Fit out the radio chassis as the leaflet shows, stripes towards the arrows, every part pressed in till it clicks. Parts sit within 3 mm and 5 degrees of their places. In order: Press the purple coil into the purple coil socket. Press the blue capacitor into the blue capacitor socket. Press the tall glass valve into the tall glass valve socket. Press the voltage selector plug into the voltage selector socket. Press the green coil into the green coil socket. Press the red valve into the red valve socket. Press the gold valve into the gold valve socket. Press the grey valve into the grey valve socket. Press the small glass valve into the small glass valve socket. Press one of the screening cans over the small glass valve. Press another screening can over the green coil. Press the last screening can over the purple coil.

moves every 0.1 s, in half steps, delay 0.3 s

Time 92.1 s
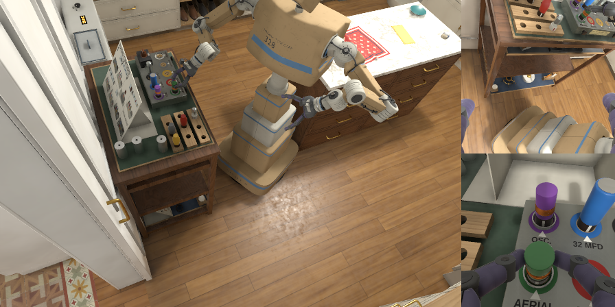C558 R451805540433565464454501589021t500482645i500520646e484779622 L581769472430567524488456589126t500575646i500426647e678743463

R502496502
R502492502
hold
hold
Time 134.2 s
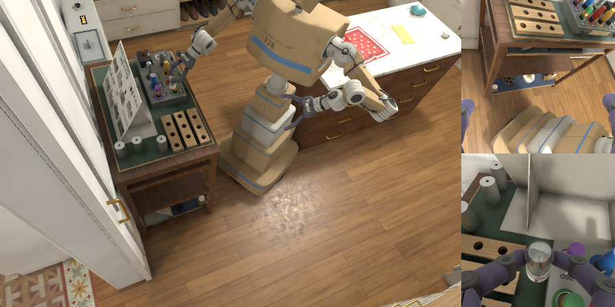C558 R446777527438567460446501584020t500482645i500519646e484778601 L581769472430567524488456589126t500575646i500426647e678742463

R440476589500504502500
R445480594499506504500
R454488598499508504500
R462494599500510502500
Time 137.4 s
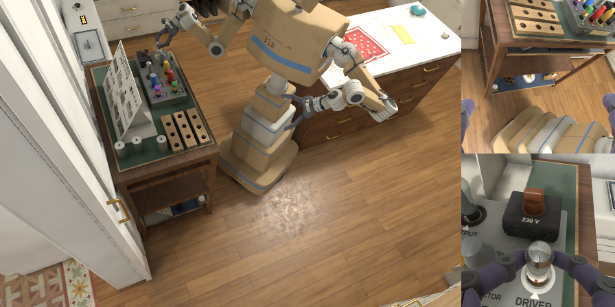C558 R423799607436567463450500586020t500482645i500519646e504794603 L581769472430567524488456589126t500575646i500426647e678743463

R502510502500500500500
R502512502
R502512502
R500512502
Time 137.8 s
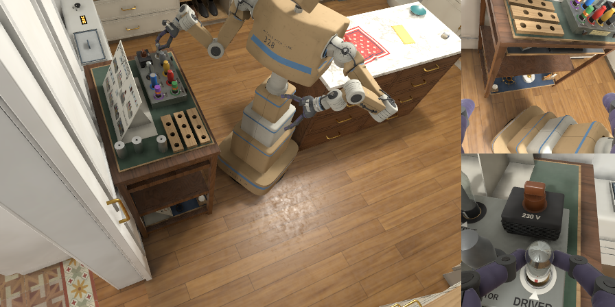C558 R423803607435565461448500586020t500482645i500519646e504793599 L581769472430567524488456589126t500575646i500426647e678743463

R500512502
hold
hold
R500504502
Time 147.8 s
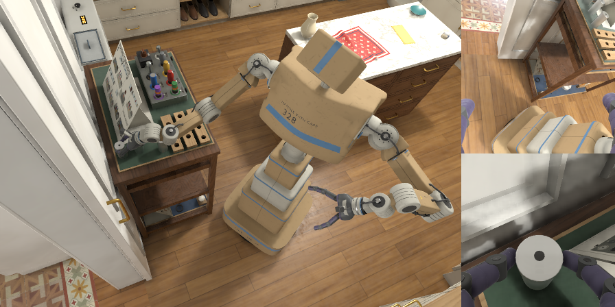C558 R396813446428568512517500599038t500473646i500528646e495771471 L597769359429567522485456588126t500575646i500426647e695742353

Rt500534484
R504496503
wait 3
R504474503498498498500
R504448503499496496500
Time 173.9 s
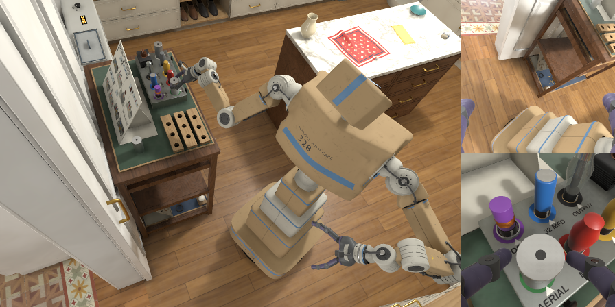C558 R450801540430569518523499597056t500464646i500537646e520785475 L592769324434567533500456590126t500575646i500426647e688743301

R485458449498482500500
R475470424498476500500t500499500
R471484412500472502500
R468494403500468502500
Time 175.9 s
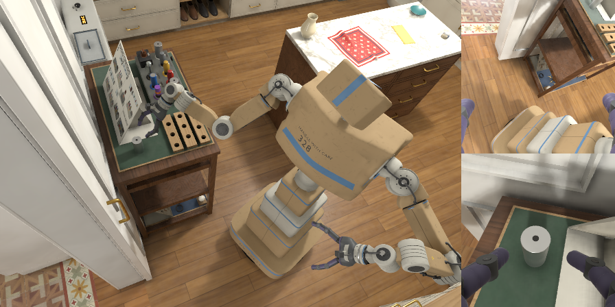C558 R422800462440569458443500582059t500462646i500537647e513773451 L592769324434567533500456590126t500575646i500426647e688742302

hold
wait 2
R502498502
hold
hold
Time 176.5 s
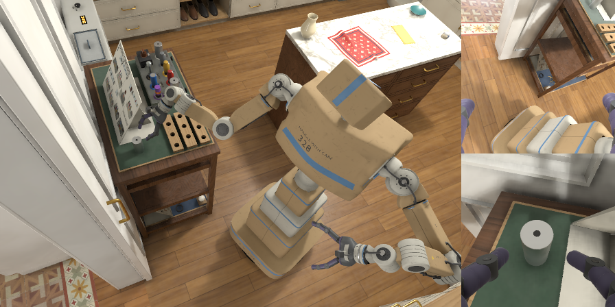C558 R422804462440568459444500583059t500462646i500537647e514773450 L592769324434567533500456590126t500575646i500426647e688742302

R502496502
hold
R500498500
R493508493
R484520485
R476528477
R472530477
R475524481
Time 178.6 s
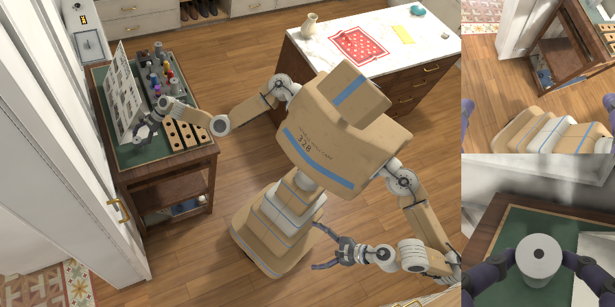C558 R414813455440568459444500583038t500473645i500528646e511770451 L592769324434567533500456590126t500575646i500426647e688742302

R510458504500504502500
R524436512500508502500
R539424521500512502500
R554426540498510502500
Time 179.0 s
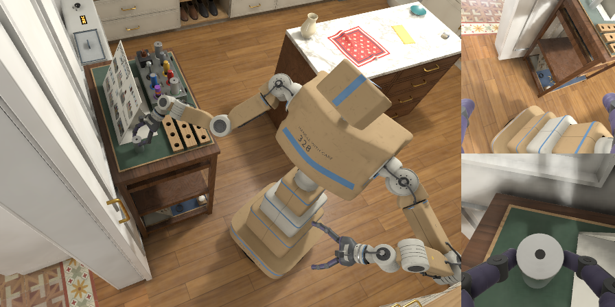C558 R414811455439568459444500583038t500474645i500528646e511770451 L592769324434567533500456590126t500575646i500426647e688742302

R563442558498506502500
R566460576498502502500
R562472588498502502500
R552480594498508500500
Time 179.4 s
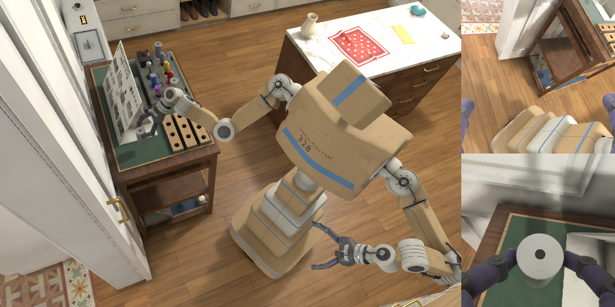C558 R423796461435567463450500587038t500474645i500528646e516775449 L593769324434567533500456590126t500575646i500426647e688742302

R544482597501516496500
R531478603503520494500
R518474607503520494500
R502470604501516494500
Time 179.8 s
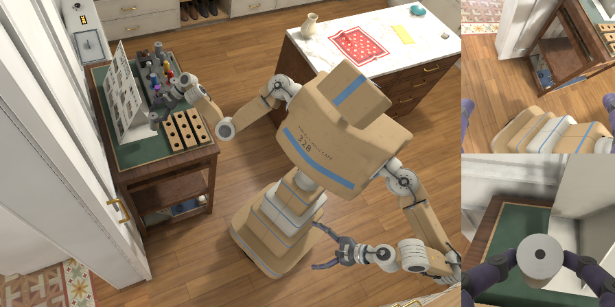C558 R435790479433566466455500589038t500474645i500528646e517779456 L592769324434567533500456590126t500575646i500426647e688742302

R490468602501512494500
R484470601501512496500
R482472602500512500500
R478480602502514502500
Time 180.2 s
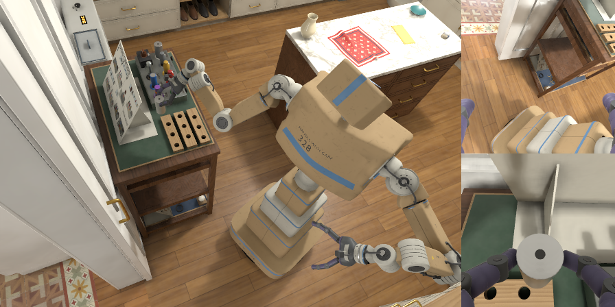C558 R438785501432569476467500594038t500474645i500528646e512776472 L592769324434567533500456590126t500575646i500426647e688742302

R475488595501516504500
R479496572501514504500
R485498548502512502500
R492498525
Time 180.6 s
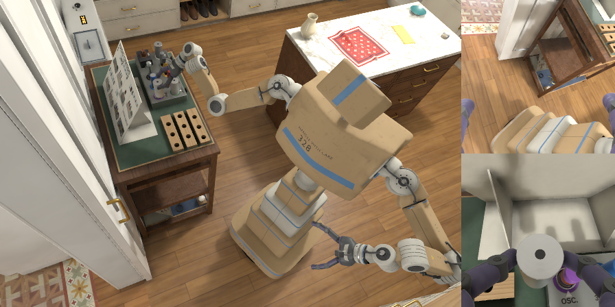C558 R433781523430569482475501597038t500474645i500528646e507767484 L592769324434567533500456590126t500575646i500426647e688743302

hold
hold
hold
hold
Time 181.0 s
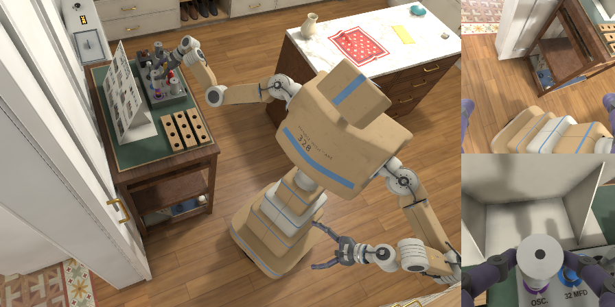C558 R430781532429569486481500598038t500474645i500528646e506764487 L592769324434567533500456590126t500575646i500426647e688743301

hold
hold
R504496499
hold
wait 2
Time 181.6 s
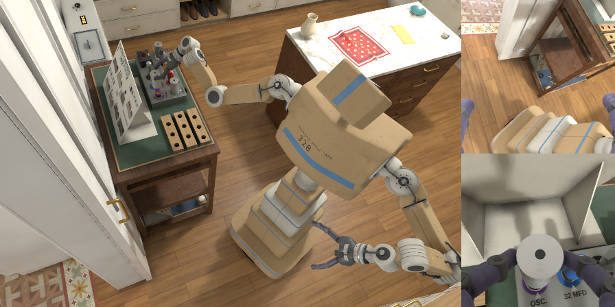C558 R430781532428568487482500598038t500474645i500528646e506764487 L592769324434567533500456590126t500575646i500426647e688743301

R502504498
R503512496502500500500
R503528496
R502540498
R502548500
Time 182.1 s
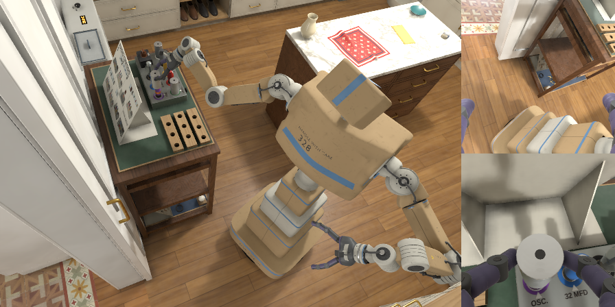C558 R430783531428569487482499598038t500474645i500528646e506765486 L592769324434567533500456590126t500575646i500426647e688743301

R504548499502500500500
R505538493508500501500
R506528489512500502500
R504520490510500502500
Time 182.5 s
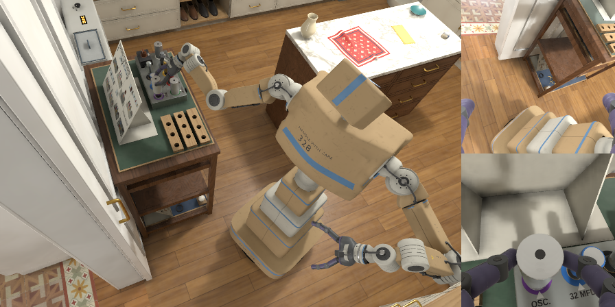C558 R430793531428568487482499598038t500474645i500528646e507768484 L592769324434567533500456590126t500575646i500426647e688743301

R503516496
R501510506
R502504513
R500502514494502499500
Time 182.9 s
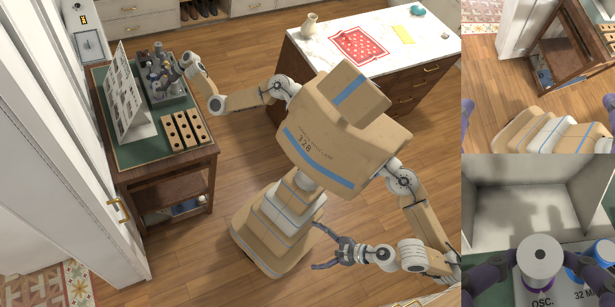C558 R430799529428568491481493598038t500474645i500528646e509771479 L592769324434567533500456590126t500575646i500426647e688743301

R500500514488502498500
R501502506490500498500
R504504499
R503504496
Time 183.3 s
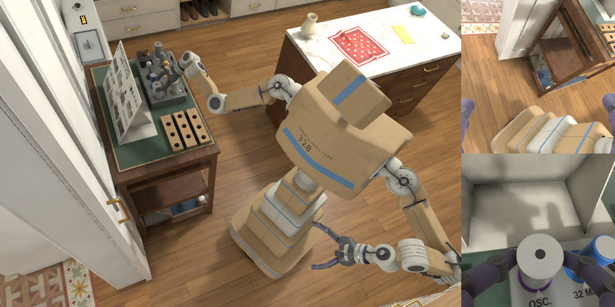C558 R430800532428569489482497598038t500474645i500528646e508769483 L592769324434567533500456590126t500575646i500426647e688742301

hold
hold
hold
R502508498
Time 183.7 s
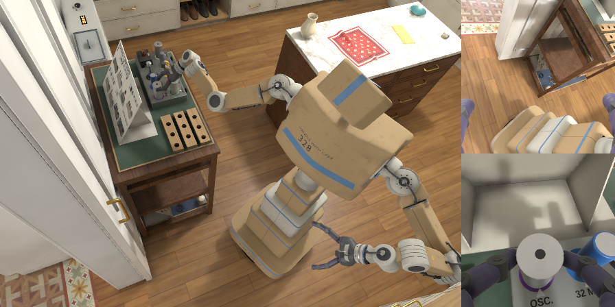C558 R430800531428568488482499598038t500474645i500528646e508769483 L593769324434567533500456590126t500575646i500426647e688743301

R502514498
R500516498t500533485i500449470
R498518498
R498520500
R498520500t500534484i500450472
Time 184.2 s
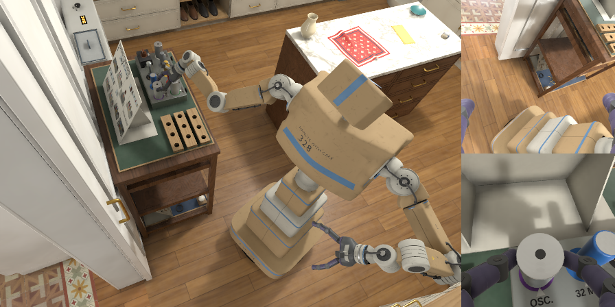C558 R431801531428568488482498598037t500474645i500528646e508769483 L593769324434567533500456590126t500575646i500426647e688743301

hold
hold
R498506498
R498498498
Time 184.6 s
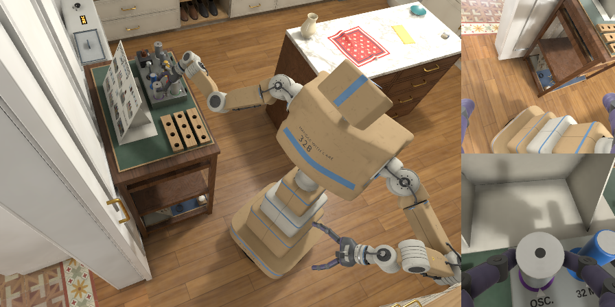C558 R430802531428568488482498598037t500474645i500528646e508769482 L593769323434567534500456590126t500575646i500426647e688743301

R500494500
R502492498
R502492498
hold
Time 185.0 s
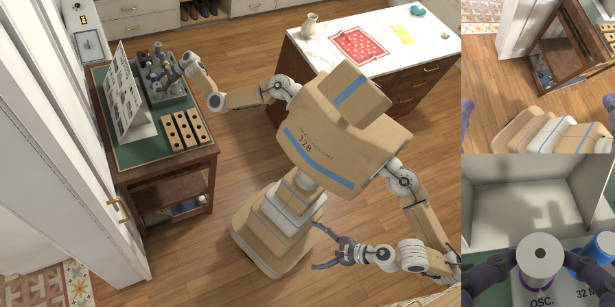C558 R430801531428569488482499598037t500474645i500528646e508769482 L592769324434567533500456590126t500575646i500426647e688743301

hold
R502494500t500518494i500472490
R502498500t500499500i500499500
Rt500498500i500502500
Rt500497500i500504500
Rt500493500i500506500
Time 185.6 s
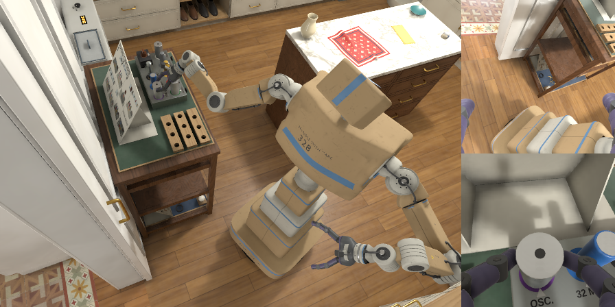C558 R430801531428569488482499598039t500473645i500529646e508769483 L592769324434567533500456590126t500575646i500426647e688742301

Rt500492500i500506500
Rt500495501i500504500
R504492501i500501500
R506474499
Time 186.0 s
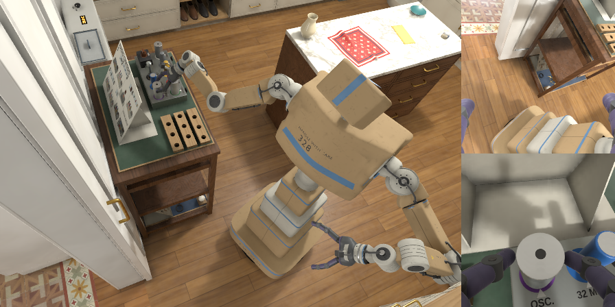C558 R430801531428569487482499598053t500466645i500535646e508769483 L592769324434567533500456590126t500575646i500426647e688743301

R510450500t500494500i500506500
R524428504t500490500i500509500
R541414509
R559416512
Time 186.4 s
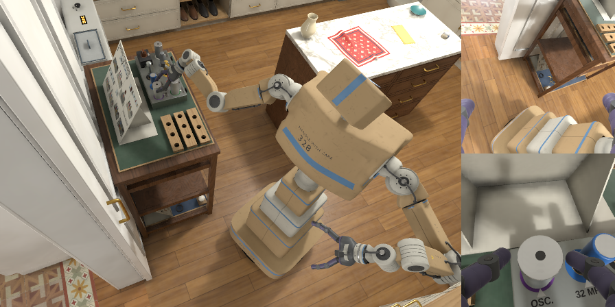C558 R431797531428569488482499598058t500462646i500537646e508769483 L592769324434567533500456590126t500575646i500426647e688743301

R569428514
R561450513
R545466508
R526482504
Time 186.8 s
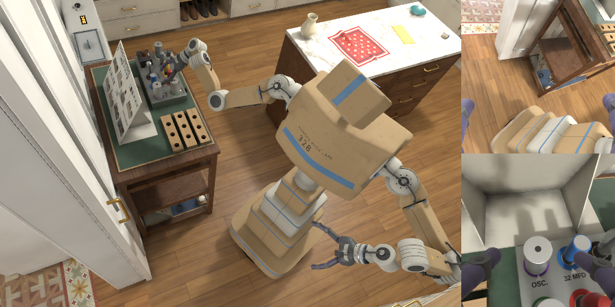C558 R441781533428569488482498598074t500454646i500545646e509770487 L592769324434567533500456590126t500575646i500426647e688742301

hold
hold
hold
hold
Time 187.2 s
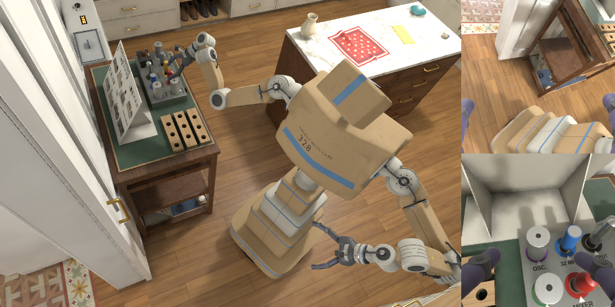C558 R447776534428568488482499598074t500454646i500545646e511771489 L592769324434567533500456590126t500575646i500426647e688743301

hold
hold
hold
hold
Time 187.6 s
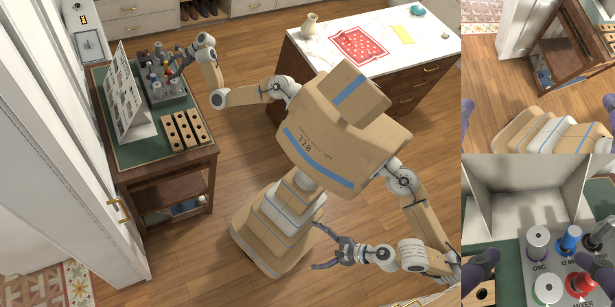C558 R447776534428569487482499598074t500454646i500545646e511771490 L592769324434567533500456590126t500575646i500426647e688743301

hold
hold
hold
hold
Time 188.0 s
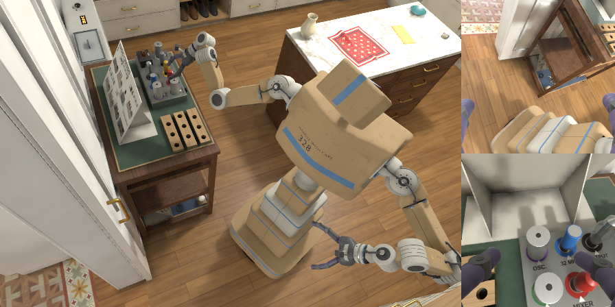C558 R447776534428569487482499598074t500454646i500545646e511771490 L592769324434567533500456590126t500575646i500426647e688743301

done
